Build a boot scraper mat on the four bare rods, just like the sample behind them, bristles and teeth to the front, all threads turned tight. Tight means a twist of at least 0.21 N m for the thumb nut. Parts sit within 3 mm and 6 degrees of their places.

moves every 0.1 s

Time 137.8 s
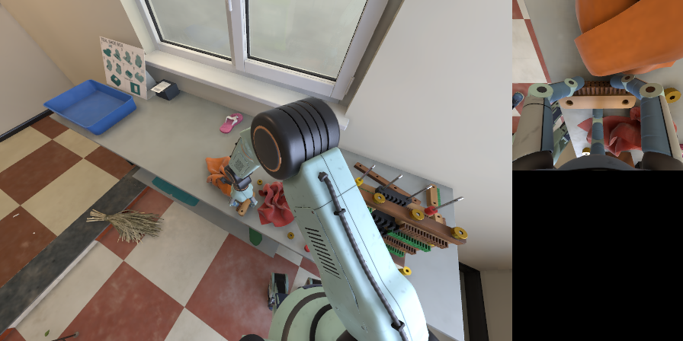C557 R487687330500600500585500552050t500469646i527514646m468519647e515550295

R507479502i493503499m511492497
R515464503
R523454506
R531450508500500500500t500505499i495497498m512493497
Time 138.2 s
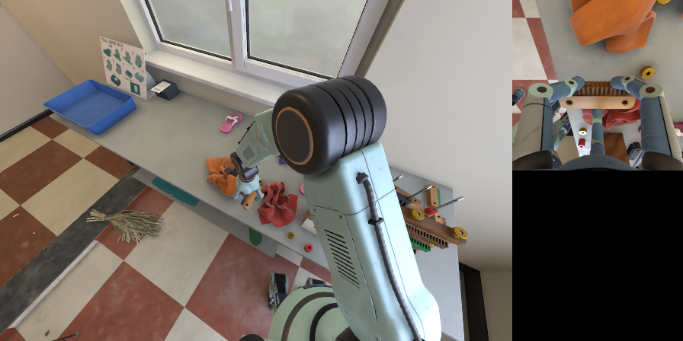C557 R494670332500600501585500552050t500469646i526515646m467518647e522539290

R536451509500498500500
R540453509499493500500
R543458508499488499500
R547463508500483499500i494501499
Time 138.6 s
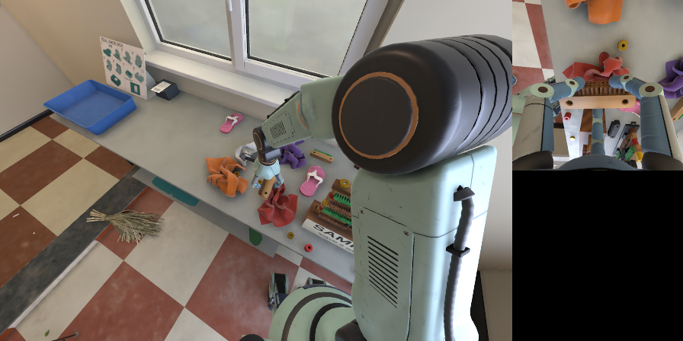C557 R510652335499600501580500560048t500470646i527512645m467519647e536525282

R550469506500480499500
R552473505499479500500
R553476505499478500500
R553478504500477499500i494502499
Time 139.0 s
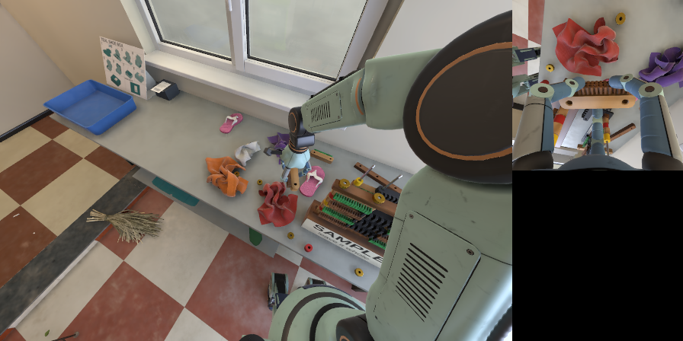C557 R532640338499600500557500582048t500470646i527512645m467519647e547519274

R552478504500475499500
R551478503500475499500
R552479502500475499500
R552479501500475499500i494503499
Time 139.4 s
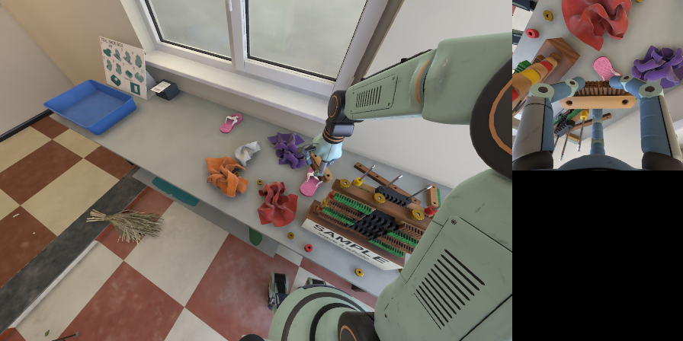C557 R558629339499600501518499598048t500470646i526513645m467519647e556515269

R551480499499475499500
R552480498499475499500
R553480497500476499500
R554480495500478499500
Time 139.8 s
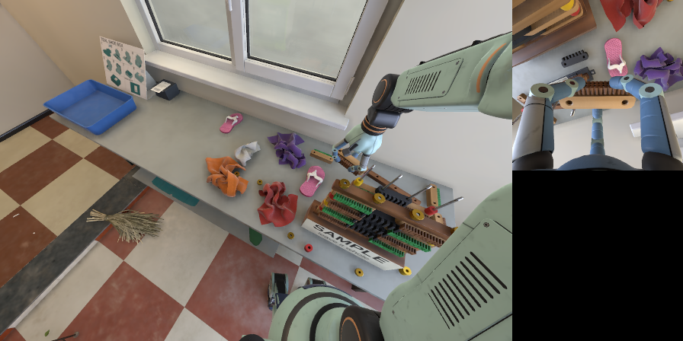C557 R582620337499600501481499598048t500470646i526514645m467519647e562513265

R554480494500479500500
R555480494500481500500
R556480493500483499500
R550483492500487499500
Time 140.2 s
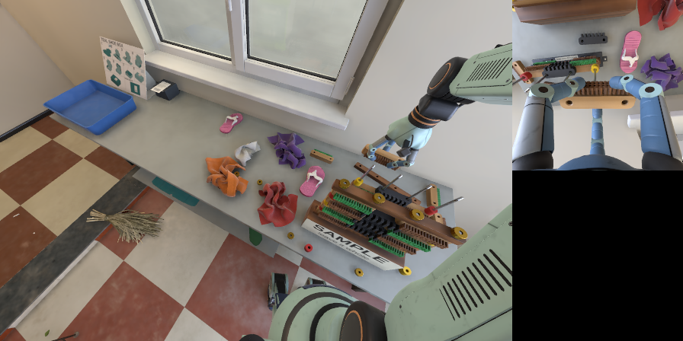C557 R606611334499600501455499589048t500470646i526514645m467519647e568513263

R543485493500490499500t500503499i494503499m512492496
R529490495
R518494497499498499500
R508497499
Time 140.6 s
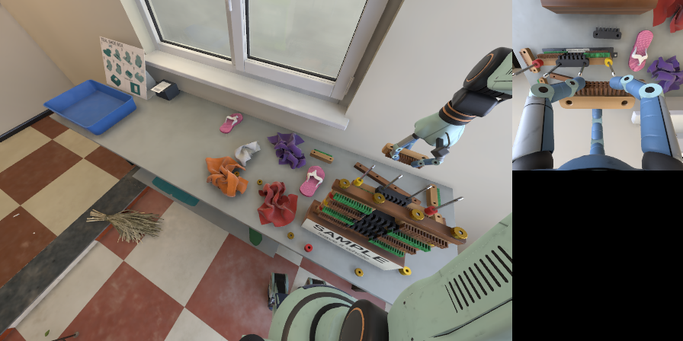C557 R617607332499600500448499586049t500471646i526514645m466518647e572514263

hold
hold
hold
hold
R498512499501500499500
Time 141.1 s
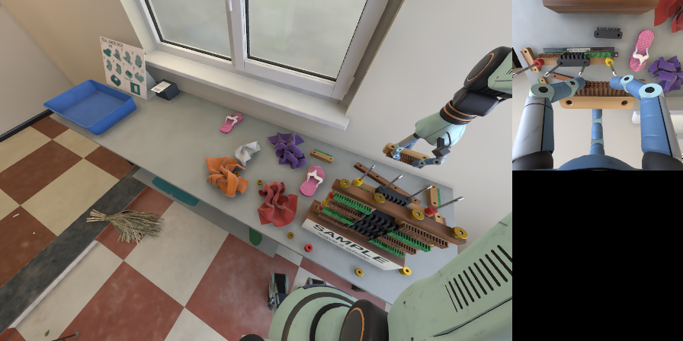C557 R617607332500600500448500586049t500471646i526514645m466518647e573515264

R497524498502499498500
R497529498
R498529499501499499500
R499524500
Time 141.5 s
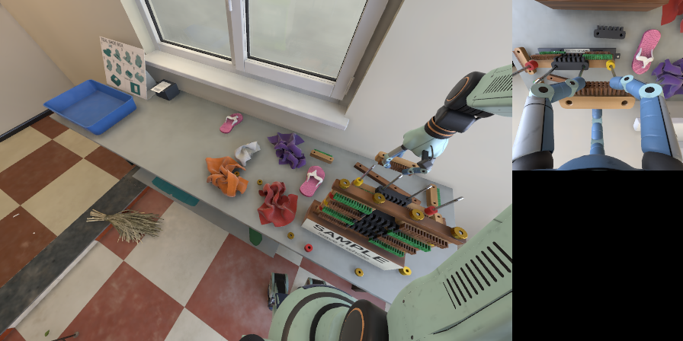C557 R616617332501600502448499585049t500471646i525514645m466518647e573516266

R500516500
R500511499
R500508499
R499505499
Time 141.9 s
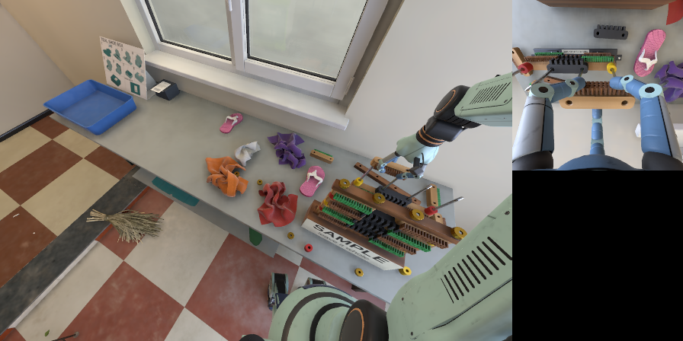C557 R616625332502600502447499585049t500471646i525514645m466518647e575517268

R499504499
R500503501
R502503502i496498499m513493497
R501504501
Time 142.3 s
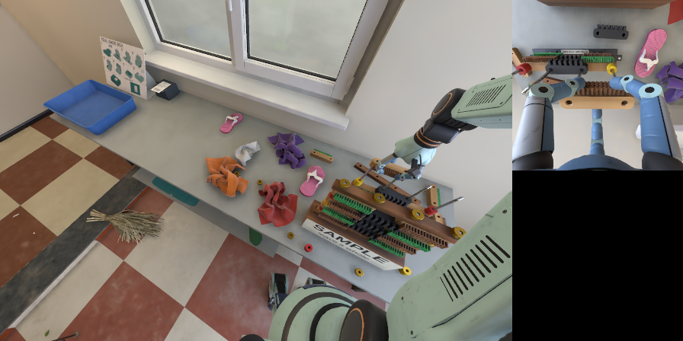C557 R616626332502600502447499585049t500471646i525514645m466518647e575518268

R500505499
R499508499
R499512500
R500520500503500499500i495501499
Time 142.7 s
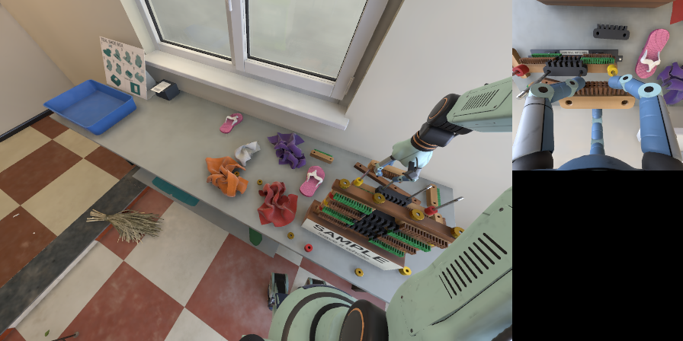C557 R616630332502600502447499585048t500470646i525512645m466518647e576519270

R500527499506500497500
R499532498508500496500
R499535499507500496500t500504499i496503500
R499536500504500497500
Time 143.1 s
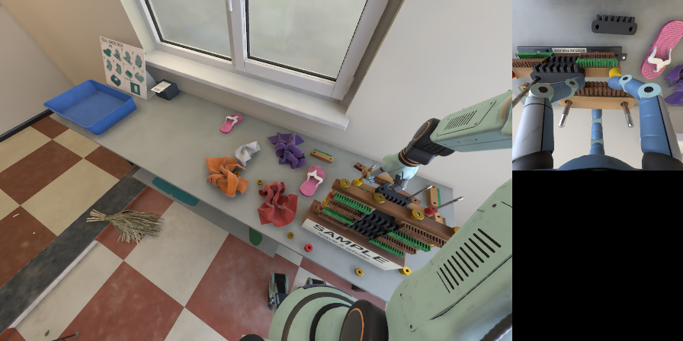C557 R616644332507599512448494585048t500470646i525513645m466518647e578521273

R500533500t500503499i496500499
R500522500
R500511500
hold
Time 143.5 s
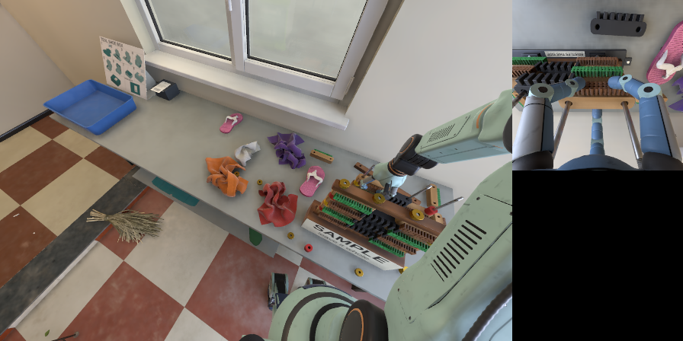C557 R616654332508599513448493585047t500471645i525512645m466518647e580525277

R500502500t500502499i497500499m510495497
Rt500501500i499500500m503498499
Rt500499500i501501500m499500500
Rt500497500i503503500m497501500
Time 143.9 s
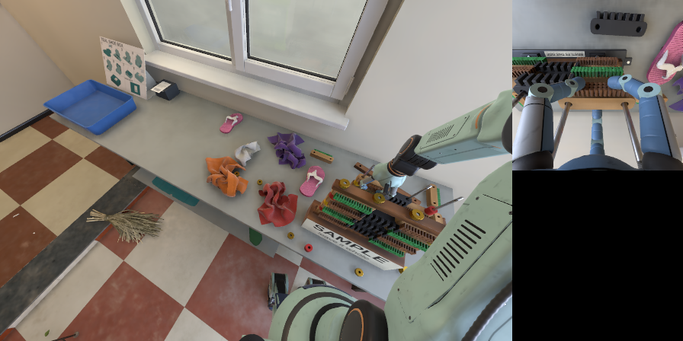C557 R616654332508599513447493585049t500470645i525512645m465519647e580525277

Rt500494500i505504500m496502500
Rt500490501i509507501m496503500
Rm498502499
Rm503500499
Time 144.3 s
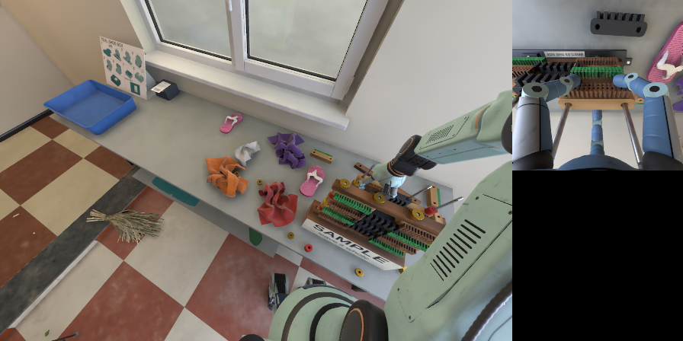C557 R616654332508599513447493585062t500462646i531517645m461521647e580525277

Ri502502501
Rm503499500
hold
Ri500501500
hold
R500499500
R500494500
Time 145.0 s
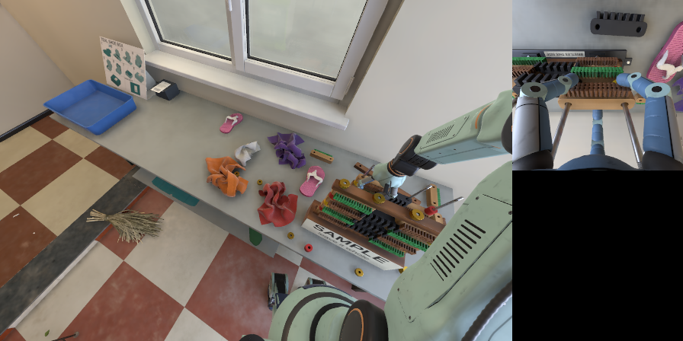C557 R616654332508599513447493585065t500460646i535520647m464521647e580525277

R500487500
R500470500
R500454500t500494500i506503500m495503500
R501445501t500489500i509505500m491505500
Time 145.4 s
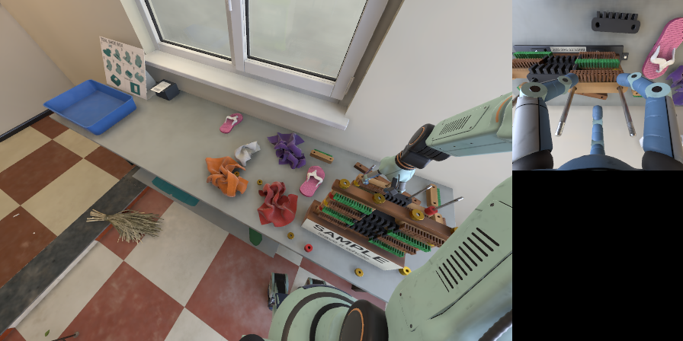C557 R616641332508599513447493585067t500458646i536521647m464521647e576519271

R505444504t500491500
R516455514499496500500i505503500
R528468526499492500500
R533488533498484499500
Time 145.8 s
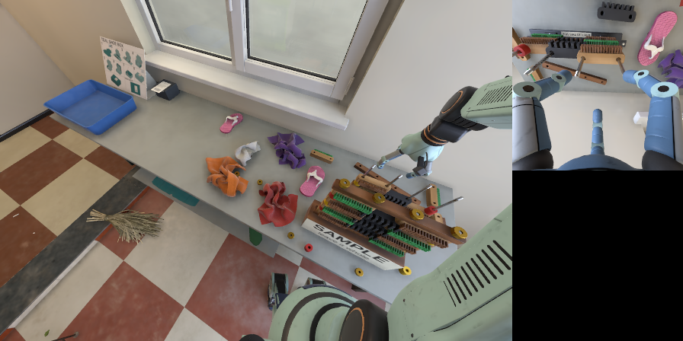C557 R623621338507599513442494581085t500450646i543525647m456525647e575517267

R533504534497476498500
R529515530497471497500
R526520526498469496500
R523525522498469497500
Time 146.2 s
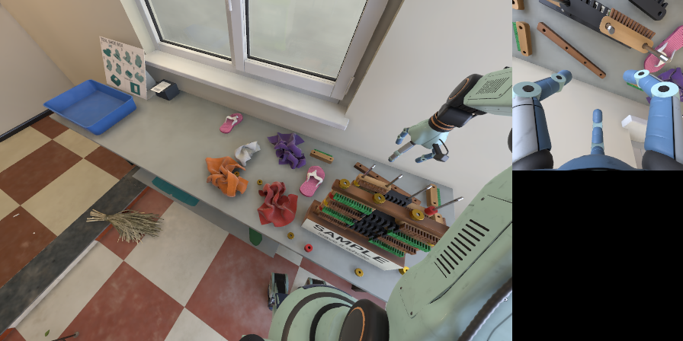C557 R634624349506599511418499557085t500450646i544525647m456525647e585528279

R520529520498468497500
R518532518498468497500
R517533517498468497500
R516534517498468497500
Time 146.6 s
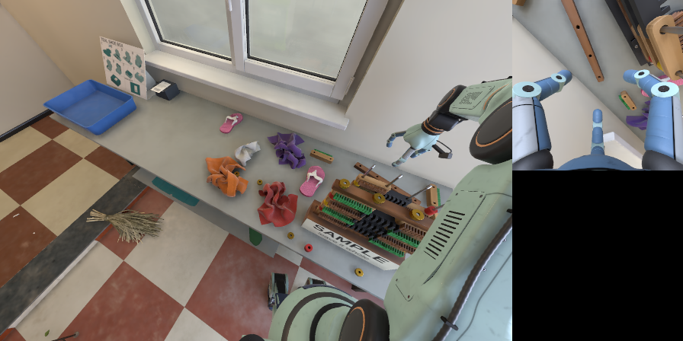C557 R644639359505599509400504506085t500450646i544525647m456525647e594542288

R515535518499469497500
R515538518499471497500
R514539517498472498500
R513538517499476498500
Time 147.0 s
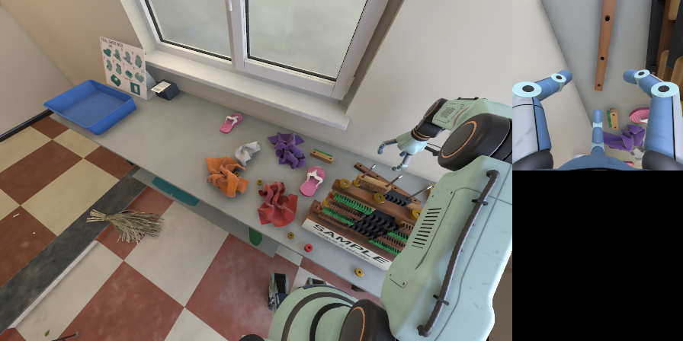C557 R650655366504600508408507461085t500450646i544525647m456525647e600560296

R512534515500482498500
R509525511500489499500
R505515507500494499500
R502507503
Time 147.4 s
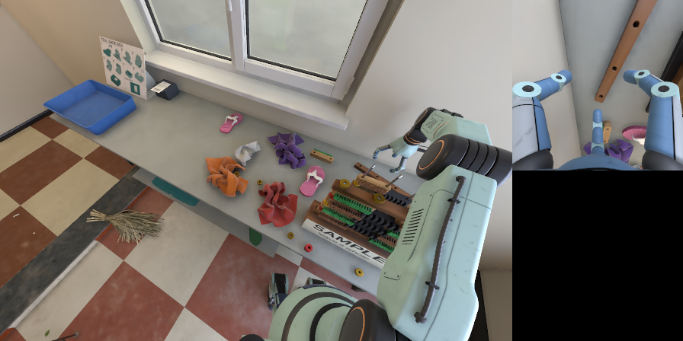C557 R654666371504600508418508444085t500450646i544525647m456525647e604574300

hold
hold
hold
B500499500
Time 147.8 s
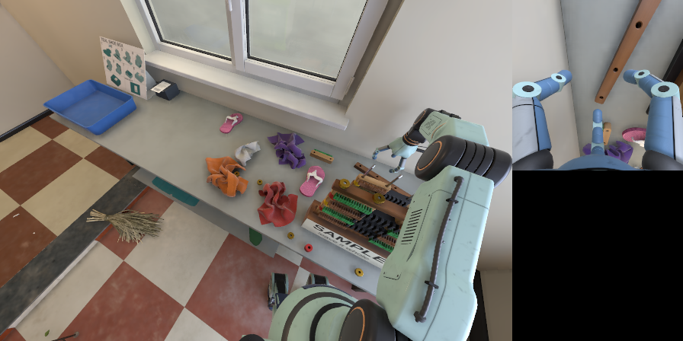C557 R654667371505600508418508443085t500450646i544525647m456525647e604574300

B498496500
R501500500 B496492500
B494487500
B493482500
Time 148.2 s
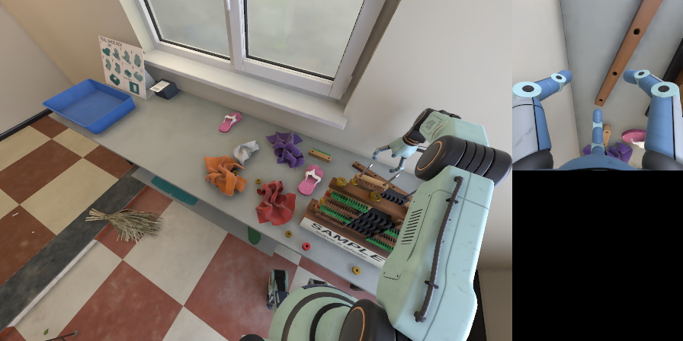C557 R655666371505600508418508443085t500450646i544525647m456525647e604574300

B491478500
B489474500
B488471500
B487469500
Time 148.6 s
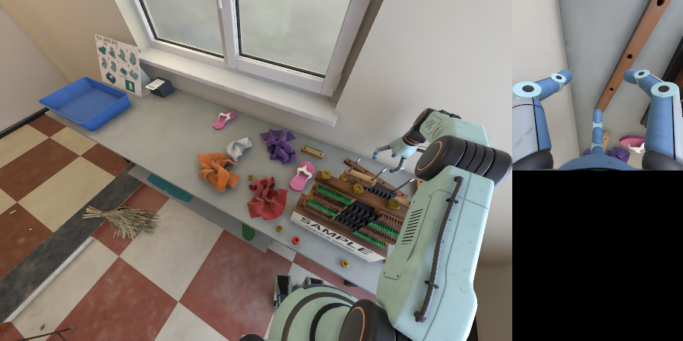C557 R655666371505600508418508443085t500450646i544525647m456525647e604575300

B486467501
B485465501
B484463500
B484462500
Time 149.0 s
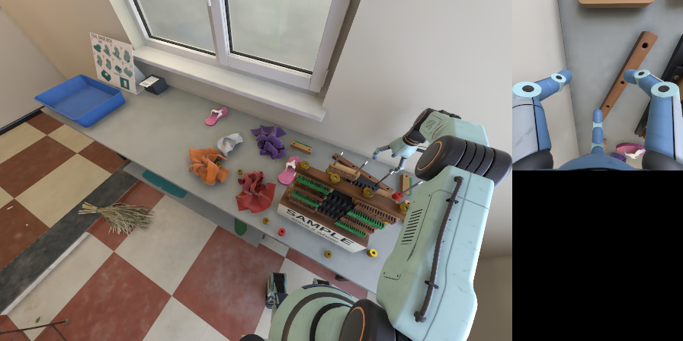C557 R655666371505600508418508443085t500450646i544525647m456525647e604575300

B484463500
B485464500
B485465500
B486467500
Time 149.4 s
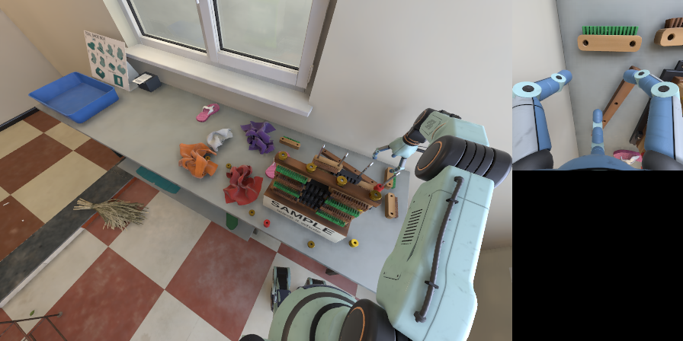C557 R655666371505600508418508443085t500450646i544525647m456525647e606574299

B487469500
B488472500
B490475500
B491478500
